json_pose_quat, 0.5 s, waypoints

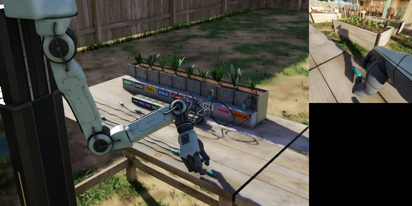R 569 191 15, 50 12 -86, 24 -97 0, 22, tips 22 27 129, 22 85 130, 8 52 90, -13 49 79. Base. Camera 981 -863 760, -48 79 -38, 86 51 -3
{"arm": {"position": [0.569, 0.191, 0.015], "rotation": [0.030, -0.957, -0.117, -0.264], "gripper": 0.022, "thumb": [0.022, 0.027, 0.129], "index": [0.022, 0.085, 0.130], "middle": [0.008, 0.052, 0.090], "ring": [-0.013, 0.049, 0.079]}, "base": [0.000, 0.000, 0.000]}

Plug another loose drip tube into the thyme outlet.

{"arm": {"position": [0.581, 0.191, -0.005], "rotation": [0.029, -0.957, -0.108, -0.266], "gripper": 0.013, "thumb": [0.022, 0.033, 0.129], "index": [0.023, 0.075, 0.131], "ring": [-0.014, 0.049, 0.079]}}
